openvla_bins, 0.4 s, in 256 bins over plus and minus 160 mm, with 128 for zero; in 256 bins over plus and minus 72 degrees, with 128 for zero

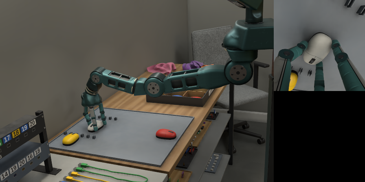R -192 150 1658, 16 95 28, 85 1 -52, 63, tips 0 -38 160, 35 20 164, -35 20 164. Base. Camera 701, -7 -94 -32

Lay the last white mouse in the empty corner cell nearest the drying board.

126 105 120 128 128 128 83 128 128 128 128 128 128 128 128 128 128 128 128
